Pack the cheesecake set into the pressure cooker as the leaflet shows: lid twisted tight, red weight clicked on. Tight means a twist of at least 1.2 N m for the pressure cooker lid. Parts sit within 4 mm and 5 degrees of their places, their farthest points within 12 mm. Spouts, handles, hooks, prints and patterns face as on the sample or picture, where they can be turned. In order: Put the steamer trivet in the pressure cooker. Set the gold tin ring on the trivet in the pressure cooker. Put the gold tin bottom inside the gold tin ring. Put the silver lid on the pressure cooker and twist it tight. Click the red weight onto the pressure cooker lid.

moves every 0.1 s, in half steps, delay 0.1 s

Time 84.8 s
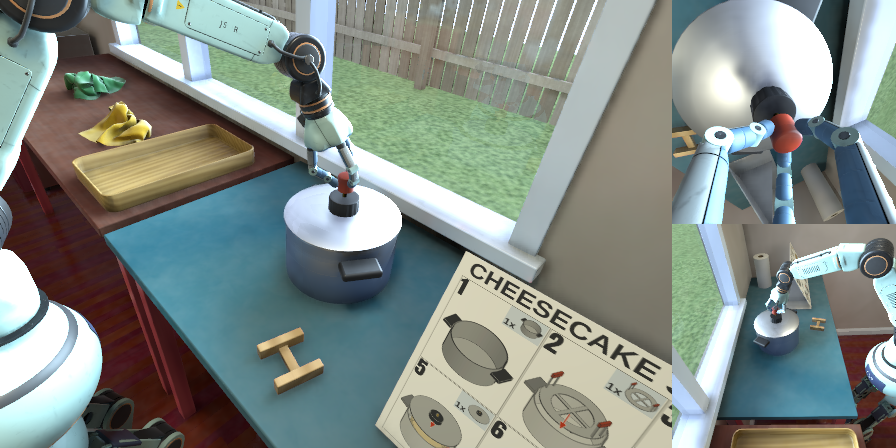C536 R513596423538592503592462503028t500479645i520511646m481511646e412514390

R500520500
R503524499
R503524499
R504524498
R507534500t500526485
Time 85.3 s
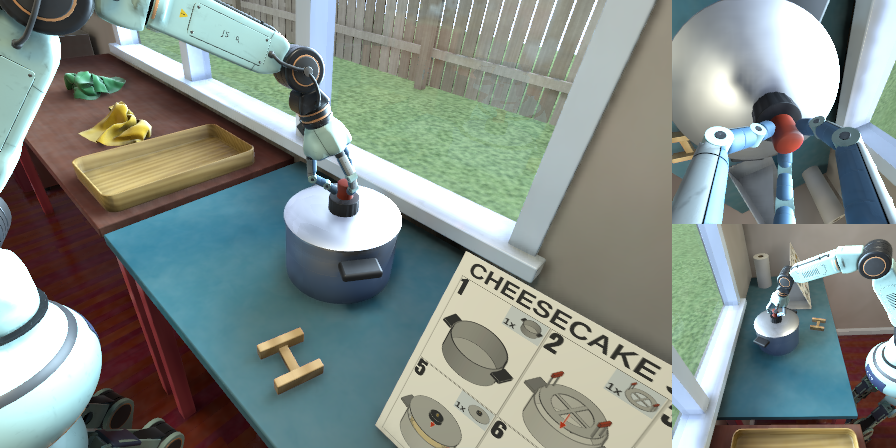C536 R513600424538592503592461503028t500481644i520512646m481513646e413515391

R510540499t500526484i463478470m536477471
R513544499
R513546499499500504500
hold
hold
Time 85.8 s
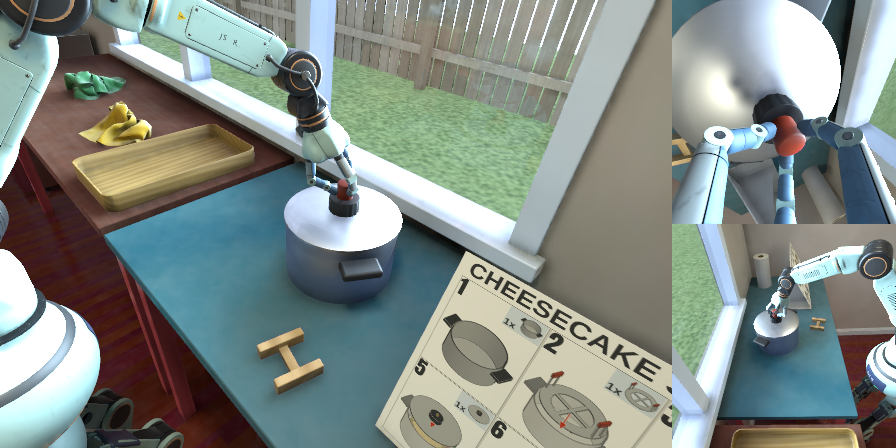C536 R512601424539592504592460503028t500482642i520514645m481514645e413515391

R510534499
R510524499
R507516500
R506506499
R503500499
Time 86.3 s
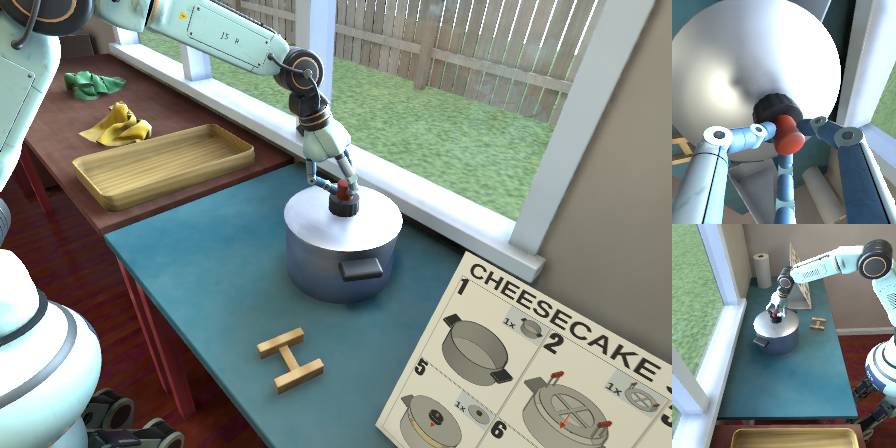C536 R513600424538592503592462503028t500481643i521512645m481513645e413515391

R501494498
R501494498
Ri463479472m535479472
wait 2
Rt500514493i479488489m520488489
Rt500501500i499500500m501500500
Rt500498500i502501500m498501500
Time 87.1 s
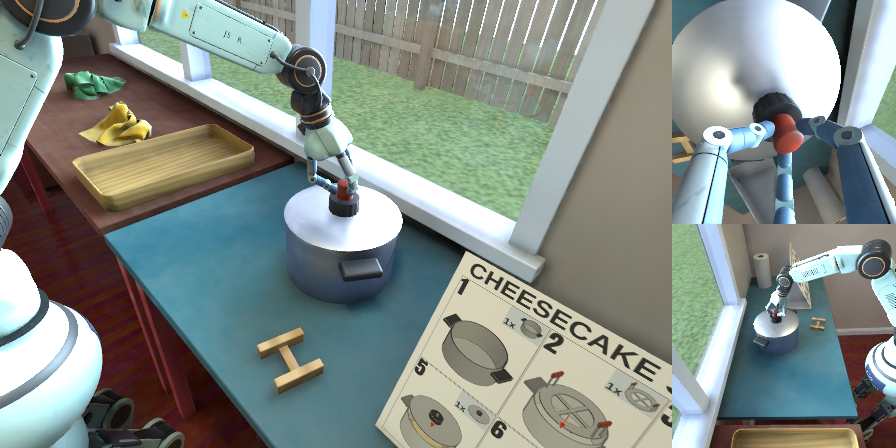C536 R513600424537593503593463503030t500479644i522512646m480512645e413515391

Rt500497500i503502500m497502500
Rt500490500i508505500m490506500
Rt500485501i511507500m488506501
Rt500488502i508505501
Ri504503500
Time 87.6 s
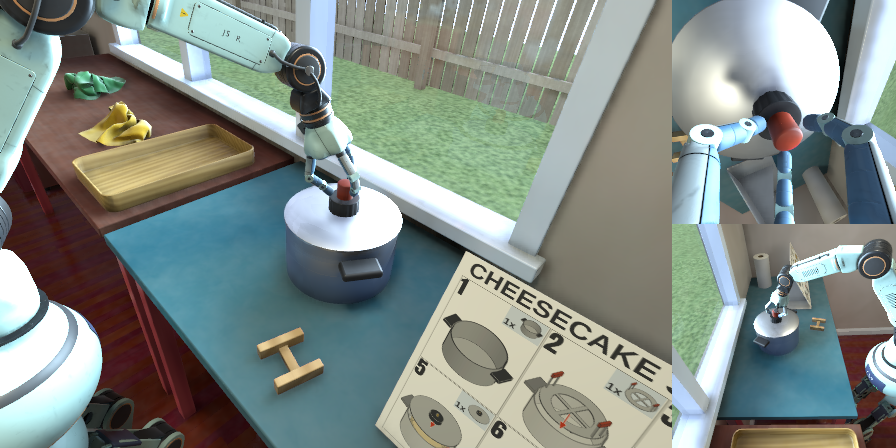C536 R513599423538593503593462503057t500464646i532518646m469518646e413514391

hold
hold
R500494500
R500480500
R498464499
R496452499
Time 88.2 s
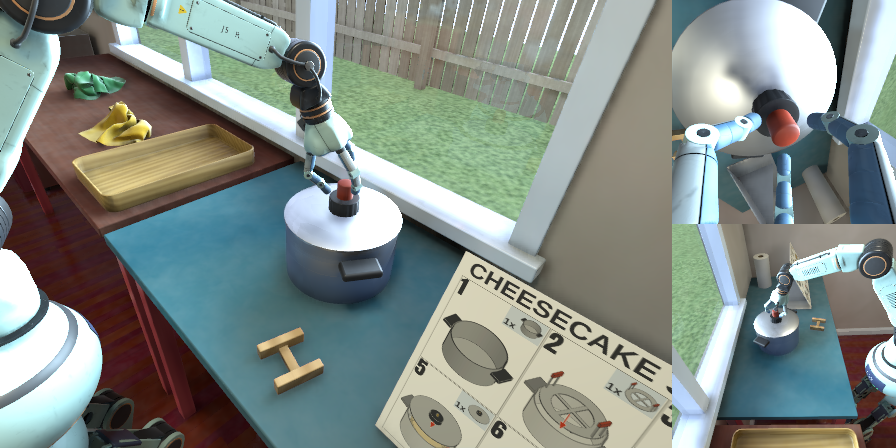C536 R513596423537593503593462503060t500462646i533519646m467519646e412514390

R479448491
R456452480
R442458476
R442464476
R453474481
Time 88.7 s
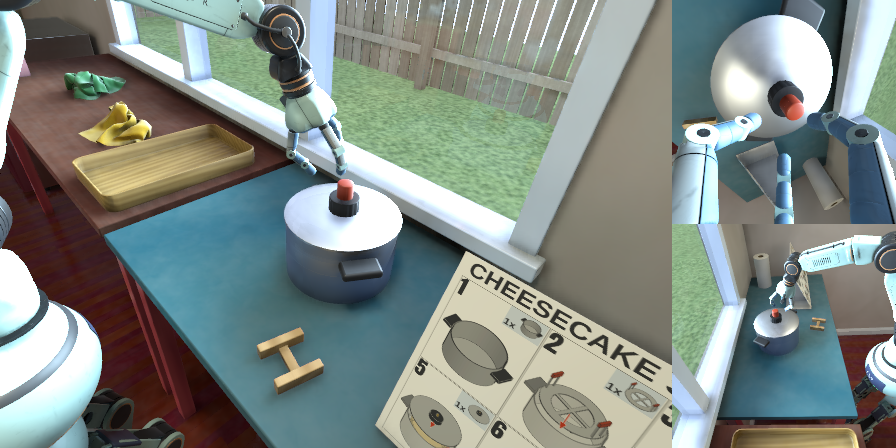C536 R503584419538592503592462503060t500462646i533519646m467519646e402508386

R468484486
R481492492
R492496497
hold
hold
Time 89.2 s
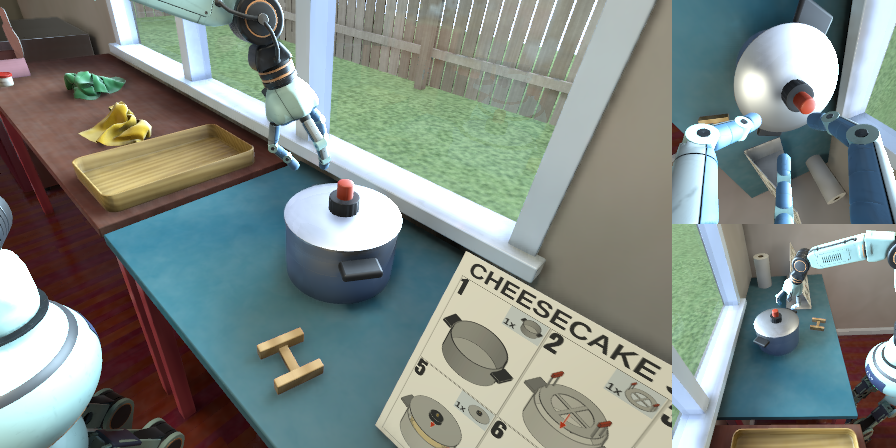C536 R496580417538593503592462503060t500462646i533519646m467519646e394504383

hold
hold
hold
hold
hold
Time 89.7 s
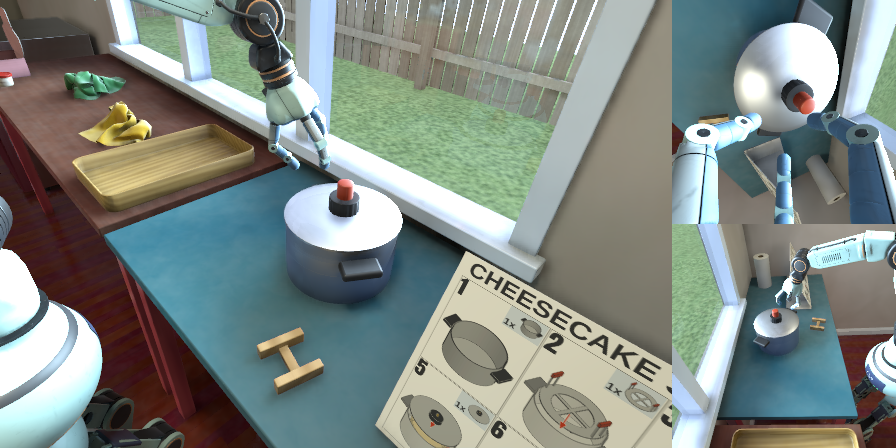C536 R496580417538593503593462503060t500462646i533519646m467519646e394504383

hold
hold
hold
hold
hold
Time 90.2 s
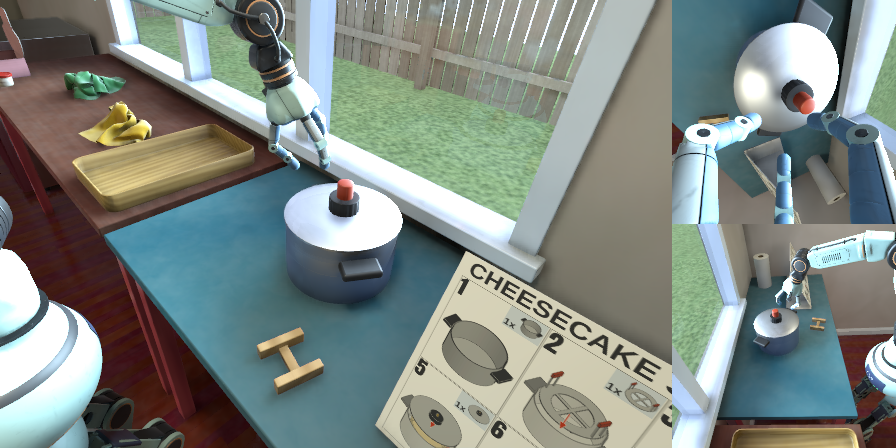C536 R496580417538593503593462503060t500462646i533519646m467519646e394504383

done
